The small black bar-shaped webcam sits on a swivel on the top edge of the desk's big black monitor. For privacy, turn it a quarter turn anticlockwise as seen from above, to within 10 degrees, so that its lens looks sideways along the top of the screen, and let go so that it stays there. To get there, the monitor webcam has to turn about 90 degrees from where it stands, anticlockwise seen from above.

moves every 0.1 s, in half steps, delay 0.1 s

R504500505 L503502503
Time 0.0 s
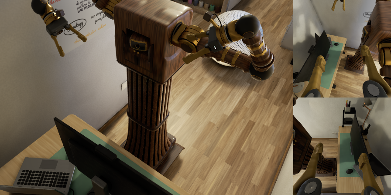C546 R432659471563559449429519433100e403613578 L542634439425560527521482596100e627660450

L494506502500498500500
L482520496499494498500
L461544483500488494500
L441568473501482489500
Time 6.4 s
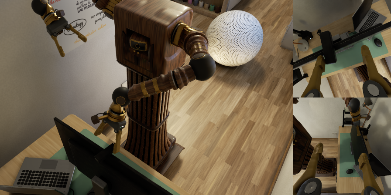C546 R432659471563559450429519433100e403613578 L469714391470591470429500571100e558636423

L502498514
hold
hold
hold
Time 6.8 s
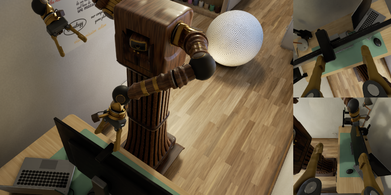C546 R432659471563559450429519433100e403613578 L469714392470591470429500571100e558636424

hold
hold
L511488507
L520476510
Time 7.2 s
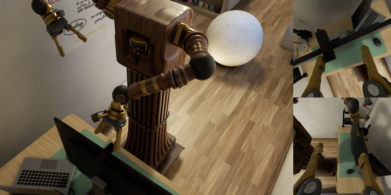C546 R432659471563559450429519433100e403613578 L468714392470591470429500571100e558636424

L532454521
L541436529
L545420540
L546416544
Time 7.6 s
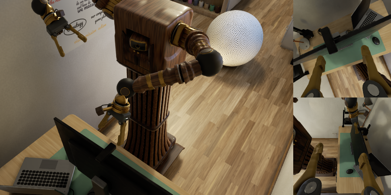C546 R432659471563559450429519432100e403613578 L473706395470590470429500571100e563632425

L539426542
L532442532
L519466519
hold
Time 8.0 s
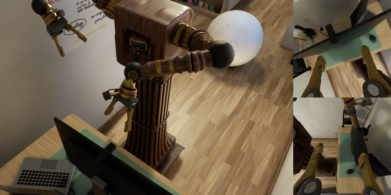C546 R432659472563559450429519432100e403613578 L480694401470590470429500571100e572626427

L504496505
hold
hold
hold
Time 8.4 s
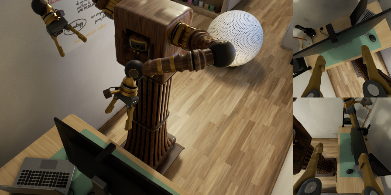C546 R432659471563559450429519433100e403613578 L480693402470591470429500571100e573626428

hold
hold
hold
hold
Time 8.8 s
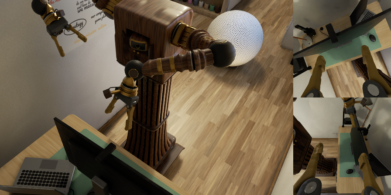C546 R432659471563559450429519433100e403613578 L480693402470591470429500571100e573625428

hold
hold
hold
hold
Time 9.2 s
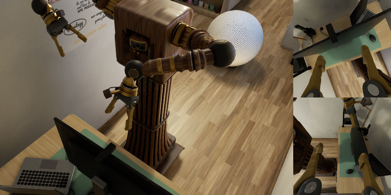C546 R432659471563559450429519433100e403613578 L480693402470591470429500571100e573626428

hold
hold
hold
hold
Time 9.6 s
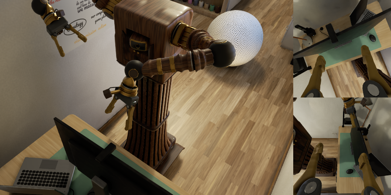C546 R432659471563559450429519433100e403613578 L480693402470591470429500571100e573626428

done
